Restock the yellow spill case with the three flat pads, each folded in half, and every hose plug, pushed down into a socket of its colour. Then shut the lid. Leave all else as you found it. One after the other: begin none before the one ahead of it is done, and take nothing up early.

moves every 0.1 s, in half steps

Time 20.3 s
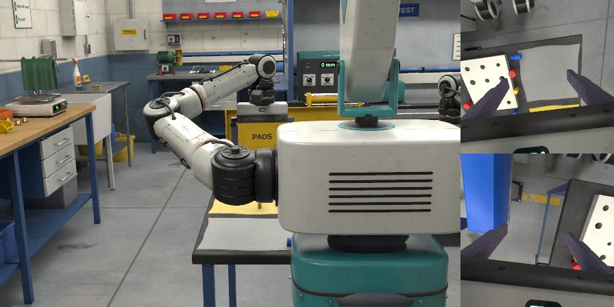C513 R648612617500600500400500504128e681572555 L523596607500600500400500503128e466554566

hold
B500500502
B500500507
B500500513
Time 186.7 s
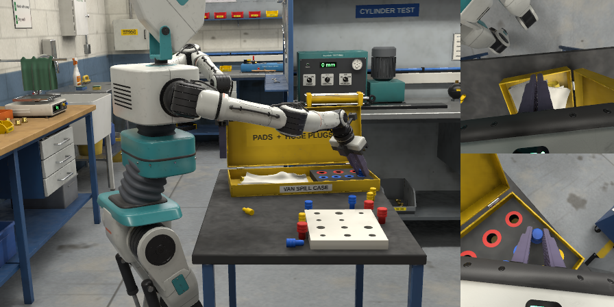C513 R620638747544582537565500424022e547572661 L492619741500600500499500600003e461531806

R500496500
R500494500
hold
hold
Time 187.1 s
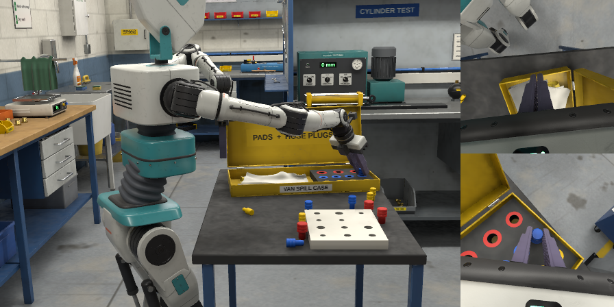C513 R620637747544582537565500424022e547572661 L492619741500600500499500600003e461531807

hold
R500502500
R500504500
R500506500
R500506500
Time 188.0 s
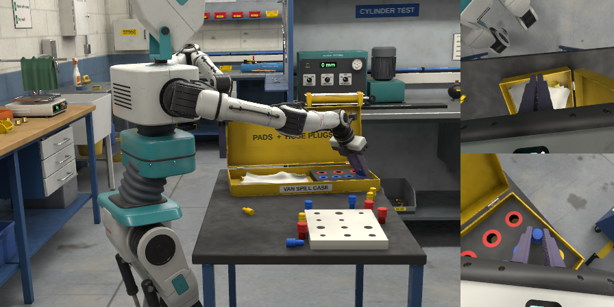C513 R620638747544582538565500424022e547572662 L492618741500600500499500600003e461531806

R502518502
R502520502
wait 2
R502516500
R500510500
R500504500
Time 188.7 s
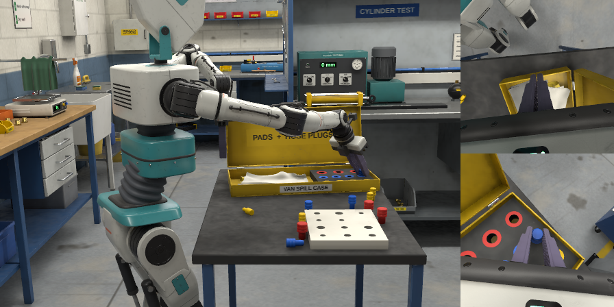C513 R620638747544582538565500424022e547573661 L492619741500600500499500600003e461531807

R500500500
R500496500
R500494500
hold
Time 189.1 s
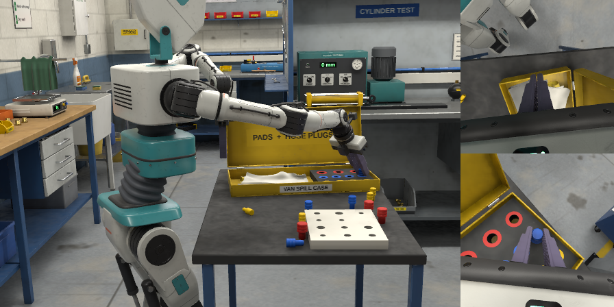C513 R620637747544582537565500424022e547572661 L492619741500600500499500600003e461531807

hold
hold
R500502500
R500506500
hold
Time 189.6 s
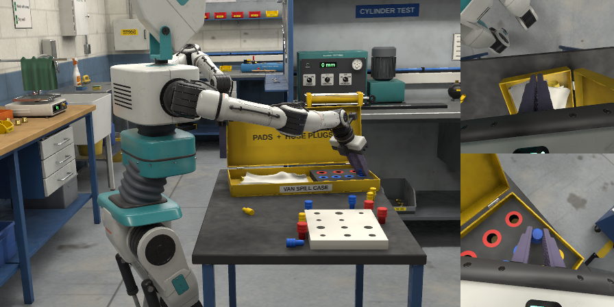C513 R620637747544582537565500424022e547572661 L492619741500600500499500600003e461531807

hold
hold
R500502500500500500515
hold
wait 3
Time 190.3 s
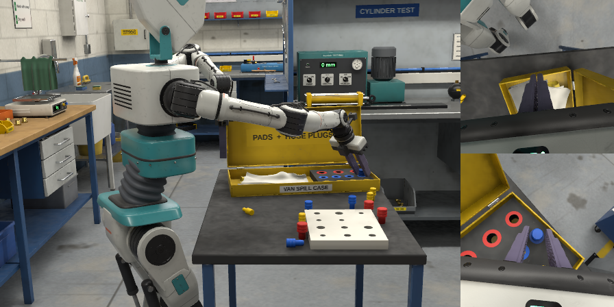C513 R620637747544582537565500424037e547572661 L492619741500600500499500600003e461531807

hold
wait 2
R500488498
R498474496
R495458492
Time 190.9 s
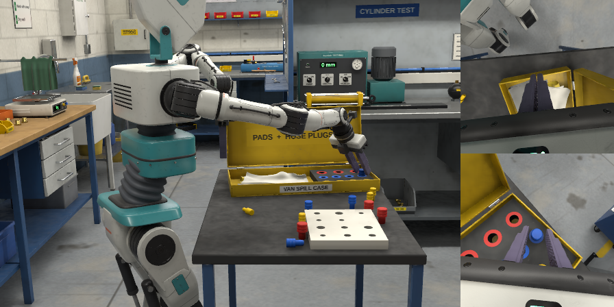C513 R620635746544582537565500424037e547571660 L492619741500600500499500600003e461531807

R490452479
R486458455
R482468432e509482418
R479482420e502486408
